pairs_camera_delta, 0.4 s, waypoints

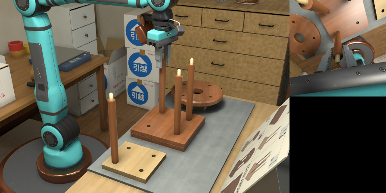R 63 -117 1176, 1 89 45, -67 34 -66, 30. Camera 659, -1 -90 -45

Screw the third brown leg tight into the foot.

position x=+1 y=+0 z=+0 rotation rx=-0.4 ry=-3.5 rz=-1.3 grip=-30
